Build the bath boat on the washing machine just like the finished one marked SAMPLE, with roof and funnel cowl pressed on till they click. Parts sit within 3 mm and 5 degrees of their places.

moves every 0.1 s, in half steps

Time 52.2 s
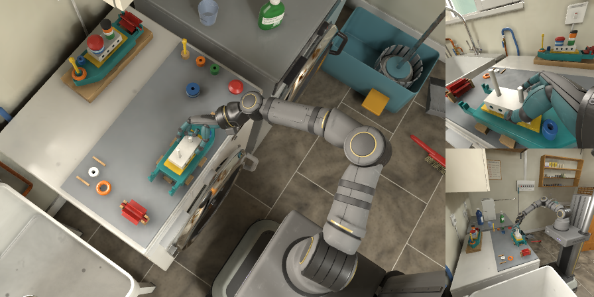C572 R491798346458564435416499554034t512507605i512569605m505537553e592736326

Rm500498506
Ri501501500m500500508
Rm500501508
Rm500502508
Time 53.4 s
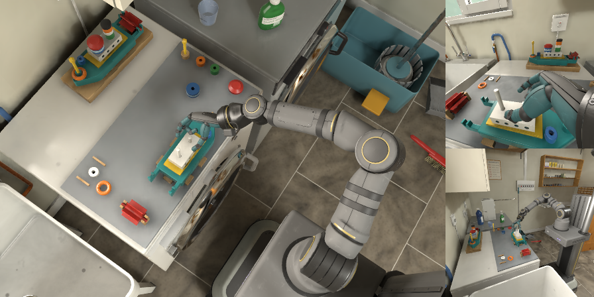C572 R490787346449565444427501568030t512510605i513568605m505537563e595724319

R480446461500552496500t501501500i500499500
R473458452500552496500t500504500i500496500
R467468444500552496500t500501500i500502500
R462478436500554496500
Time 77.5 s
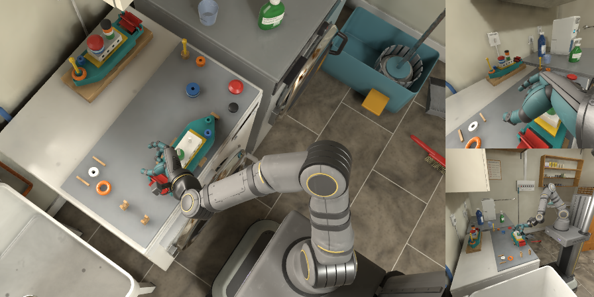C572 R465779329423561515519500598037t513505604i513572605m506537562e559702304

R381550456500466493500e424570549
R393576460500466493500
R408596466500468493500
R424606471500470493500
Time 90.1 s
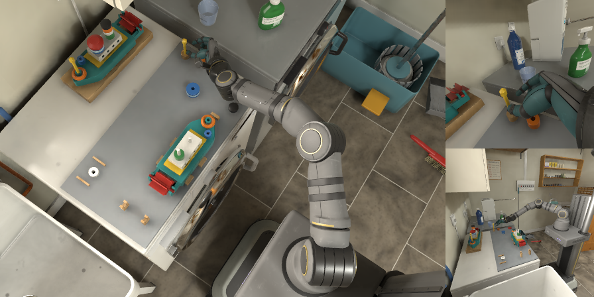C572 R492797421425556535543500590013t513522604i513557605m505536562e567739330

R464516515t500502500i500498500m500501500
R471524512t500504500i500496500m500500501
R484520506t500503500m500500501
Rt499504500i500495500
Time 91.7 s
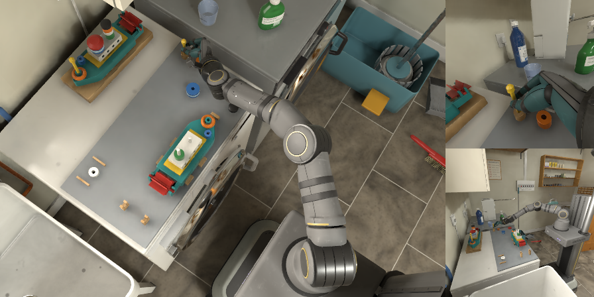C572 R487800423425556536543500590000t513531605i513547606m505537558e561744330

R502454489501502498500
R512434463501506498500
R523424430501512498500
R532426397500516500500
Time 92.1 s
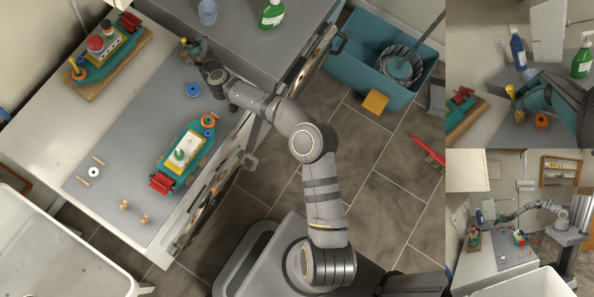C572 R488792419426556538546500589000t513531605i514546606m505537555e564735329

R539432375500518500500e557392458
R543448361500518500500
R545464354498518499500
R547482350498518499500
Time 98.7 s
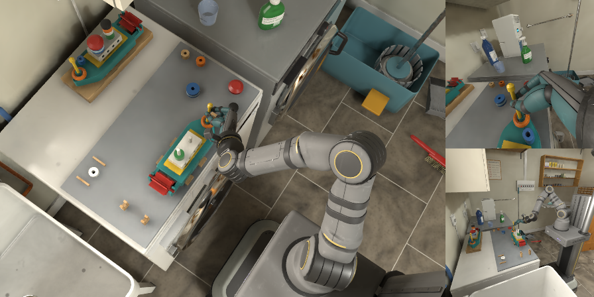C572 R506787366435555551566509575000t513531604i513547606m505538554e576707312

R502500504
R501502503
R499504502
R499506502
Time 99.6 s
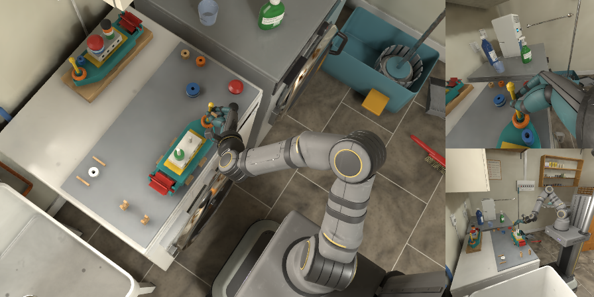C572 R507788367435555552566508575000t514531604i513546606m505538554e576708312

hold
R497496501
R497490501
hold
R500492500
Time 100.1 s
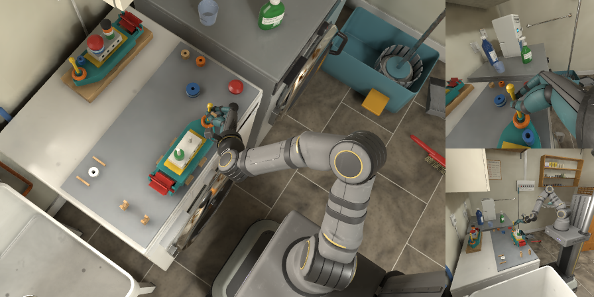C572 R506787367435555551566509575000t512530604i513546606m505538554e576707312

hold
hold
hold
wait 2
R497500498507500497500
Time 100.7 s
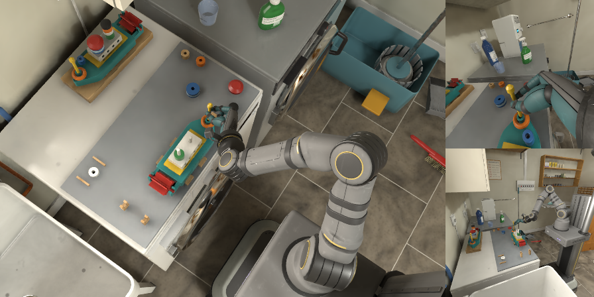C572 R507787367435555551566509575000t512530604i513546606m505538554e576707311

R494498494514500497500
R494500494
R496502495
R498504499
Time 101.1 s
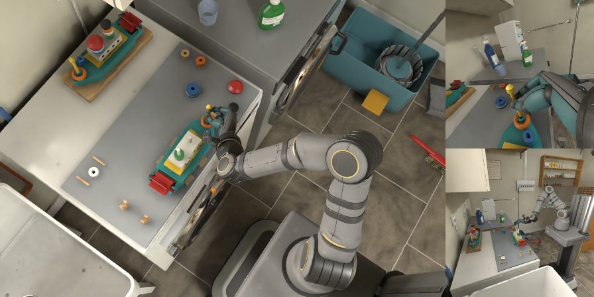C572 R506786366435553555566503575000t512530604i513546606m505538554e574708312

R500508500
R499508502
R499508502
hold
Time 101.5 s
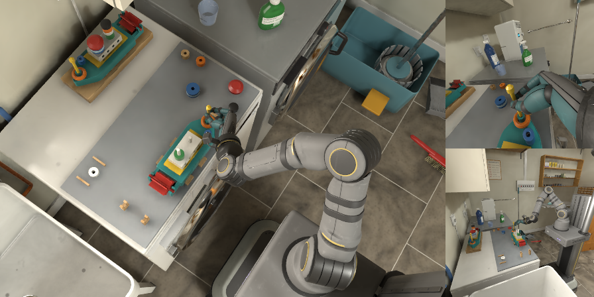C572 R506788366435553555566503575000t512530604i513546606m505538554e574708313

hold
R500500500t502507498
hold
hold
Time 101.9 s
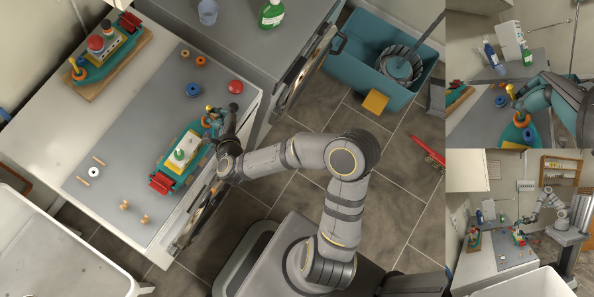C572 R506788366435553555566503575000t512530604i513546606m505538554e574709313

R500502500
R500508500
R500512500
R499514502
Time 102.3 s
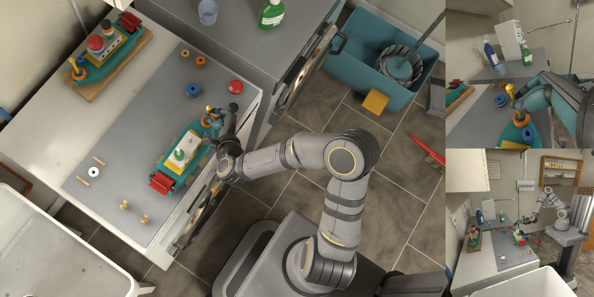C572 R506789366435553555566503575000t512530604i513546606m505538554e574709314

R499516502
R499516502
R500516500
hold
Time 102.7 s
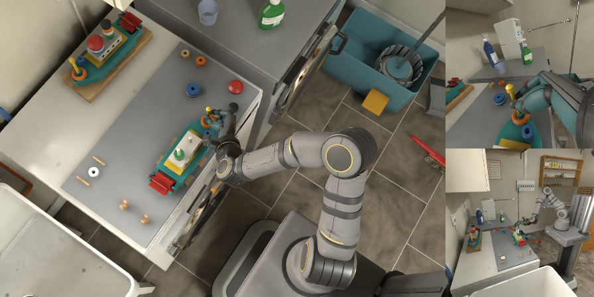C572 R506791366435553555566503575000t512530604i513546606m505538554e573711316

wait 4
Rt501506499i501494498
Rt500502499i500498499
Rt500499500i500501500
Ri500501500
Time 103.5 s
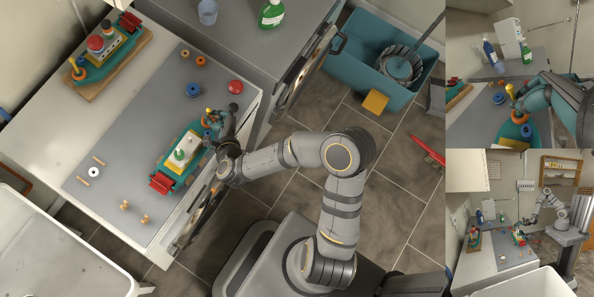C572 R506792366435553555566503575001t513529605i513547606m505538554e573711316

Rt500498500i500502500
Rt500498500i500502500
Rt500495500i499506500m500500501
Rt500493500i499509500m500500502
Rt500495500m500498504
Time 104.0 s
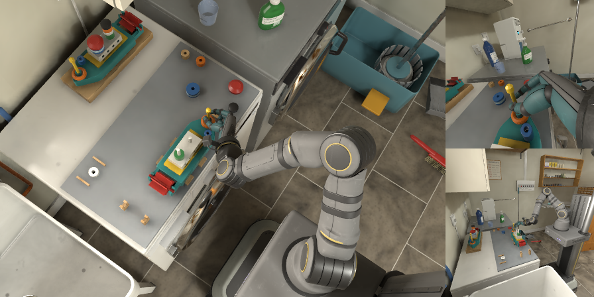C572 R506792366435553555566503575008t513524605i513553606m505538555e573711316

Rm500498504
Ri500501500m500500502
Rm500500502
Rm500500502
Rm500499503
Rm500500502
hold
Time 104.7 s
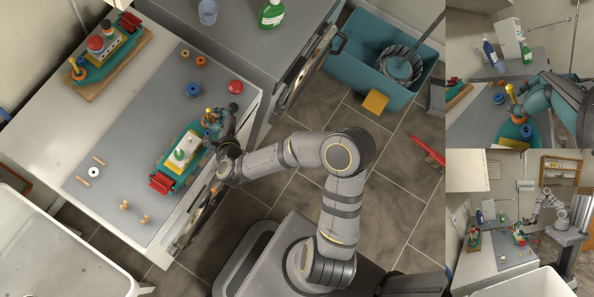C572 R506792366435553555566503575012t512522605i513557606m505536561e573711316

Rm500501501
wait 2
R499476502501496498500e510486488
R496452500500490496500t500499500i500502500
R483428494500480493500t500493500i500507500
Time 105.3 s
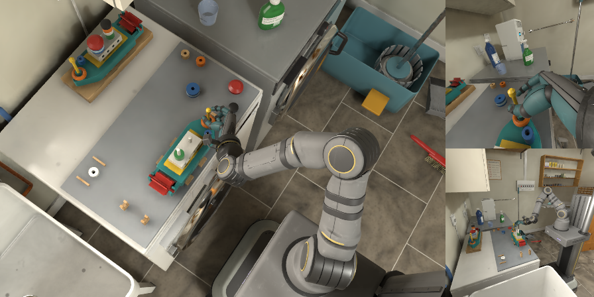C572 R506788366435554553564502577013t512521605i513558606m505536562e574710315

R465420485500468488500t500491500i500509500
R441430477500458486500
R423446468500454481500
R402468460500452481500e483486482
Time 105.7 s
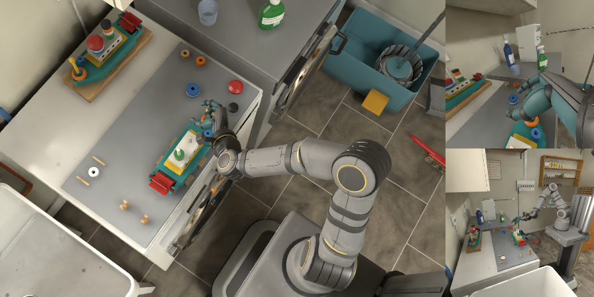C572 R497778362430559539547498588026t512513605i513566606m505537562e575701305

R386482452500452481500e473502502
R373492446499450483500e463514517
R369496445499450483500e456518522
R367498444499450483500e449522525
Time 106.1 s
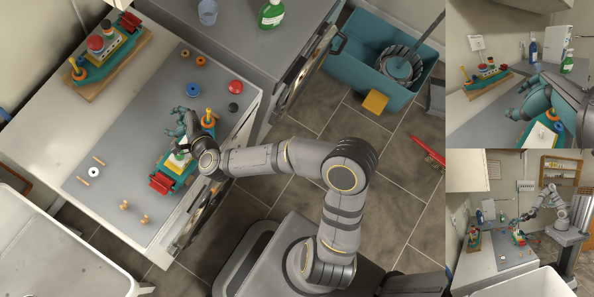C572 R478777353428567520522495597026t512513605i513566606m505537562e570702306

R367504444499450483500e443526526
R371514447500450481500e437534529
R377528448500450481500e433540531
R385544453500452481500e432550533
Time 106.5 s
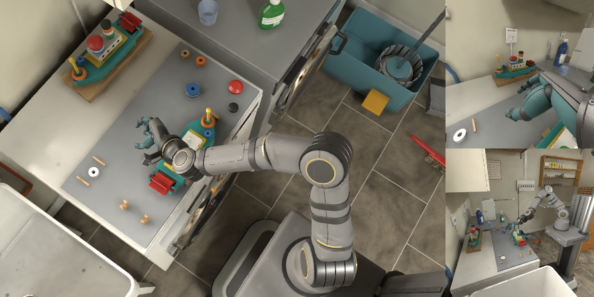C572 R458779344432574501495494600026t512513605i513566606m505537562e560706310

R391562455499452483500
R398580459499452483500
R404594461499452483500
R413600466499452483500
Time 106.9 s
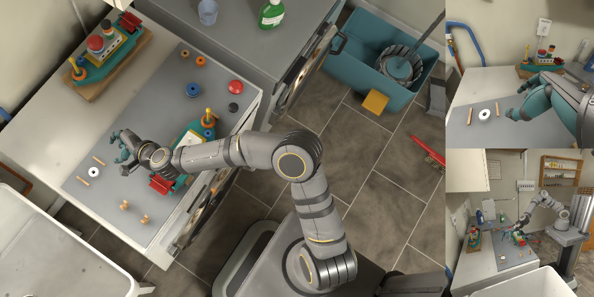C572 R442791338442580484469496595026t512513605i513566606m505537562e549716315

R420598469501456484500
R438580475500464488500
R452562482501474491500e452550498
R471542489499484494500
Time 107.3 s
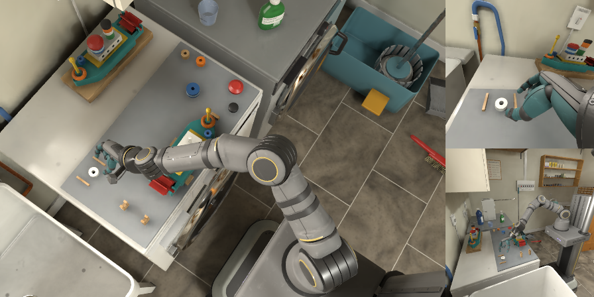C572 R432804333452584474452499588026t512513605i513566606m505537562e538726315

R484528495
R494516498499496497500
hold
hold
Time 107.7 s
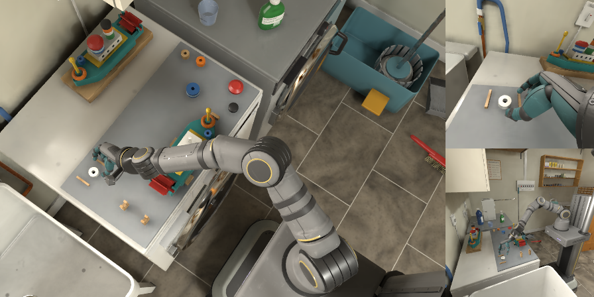C572 R431806333454584472449500586026t512513605i513566606m505537562e535729315

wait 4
R502498501
hold
hold
R488504493t500504499i500497499
R475512484501500503500t501508499i501492499m500500499
R470524481t500506500i500494500m500500501
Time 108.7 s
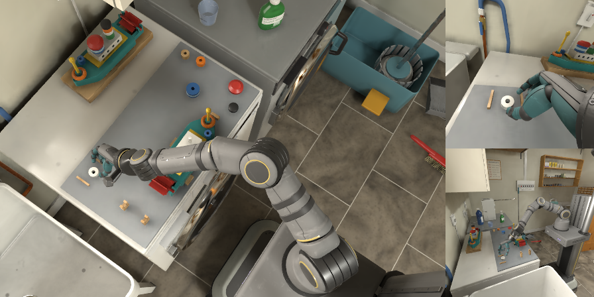C572 R429807331453584472449500586019t513518604i513561605m505537562e534730315

R475532487i500496500m500500501
R485526493t500502500i500496500
Rt500503500i500495500
Rt500504500
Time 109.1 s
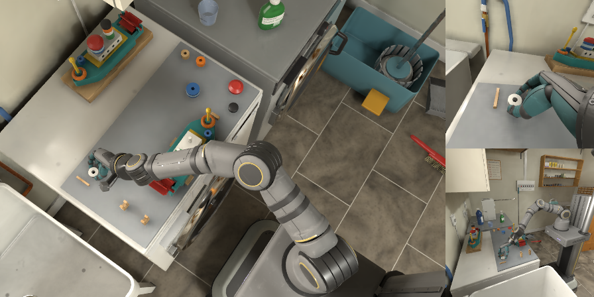C572 R426811330453584473449499586014t513520604i513557606m505536563e531734314

Rt500501500i500499500
Rt500504499i500496498m500500499
Rt501508498i501491497m500500497
hold
Rt500509498m500500497
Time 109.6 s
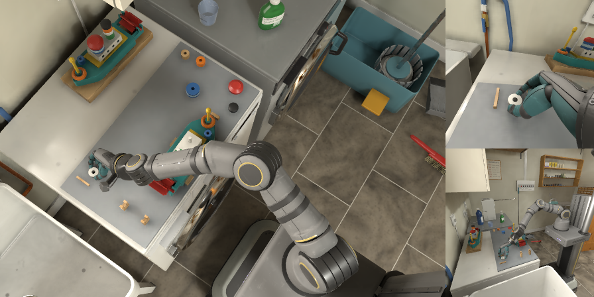C572 R426811330453584473449499586013t513521604i513556605m506537560e531734314

Rm500500497
hold
Rm500500497
hold
R502496501
R506476502500504500500m500500498
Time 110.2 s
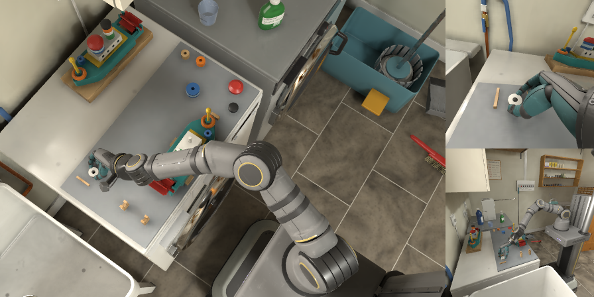C572 R426811330453584473449499586013t513521604i513556605m506537556e531734314

R515450502500510500500
R534416503500522500500e535434494
R552392504498532499500m500501498
R567374507498540499500
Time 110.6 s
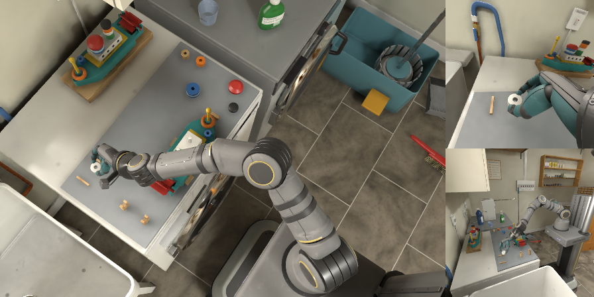C572 R431799331450584478459500591013t513521604i513556605m506537554e535726313

R576370508498544499500
R587376508498548499500
R598392510501550498500
R616416512499550497500
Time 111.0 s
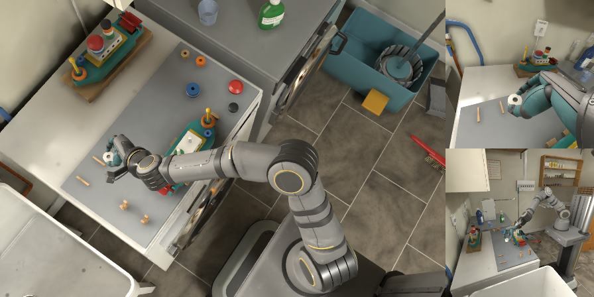C572 R442782332446583489480500598013t513521604i513556605m506538553e545709307

R631442514499548497500
R645468518499548497500
R652486518499546497500
R651498520499546497500
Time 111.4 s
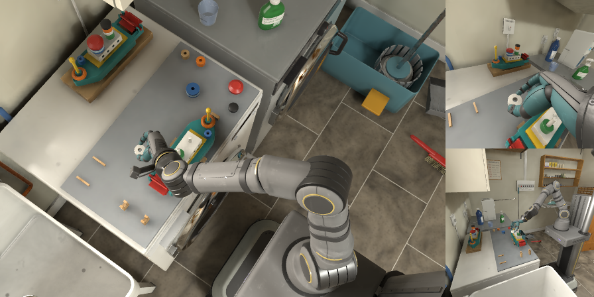C572 R466774335445584505508500600013t513521604i513556605m506538553e556697295

R645504518499546497500
R619510514498538499500
R590514512498530499500
R554518508
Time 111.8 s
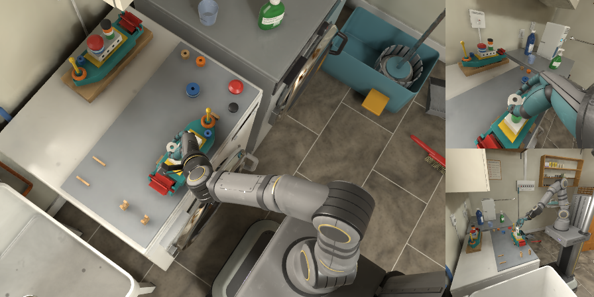C572 R484776337447584515527500596013t513521604i513556605m506538553e562691282

R527518505
R511514502501504498500
hold
hold
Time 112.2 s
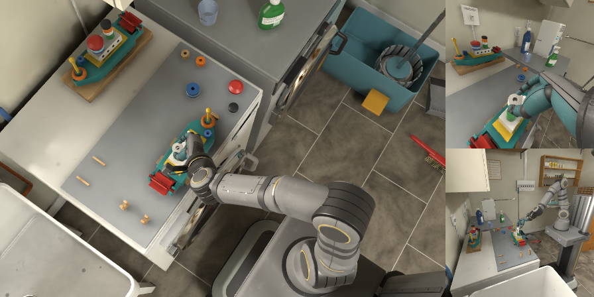C572 R486778337448584516530500595013t513521604i513556605m506538553e562691282

hold
R499500502
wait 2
R501502503497500501500
R502504504496500500500
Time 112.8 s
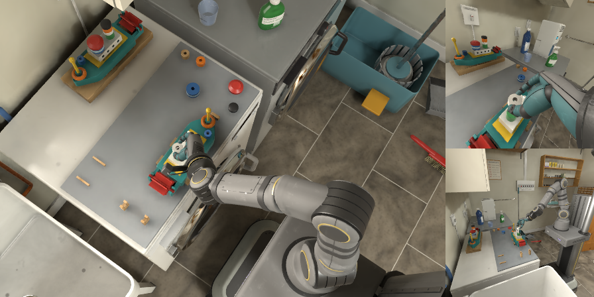C572 R486778338448584516530500595013t513521604i513556605m506538553e562691282

R503506507
R502508504
R501510503e502504515
R500512500
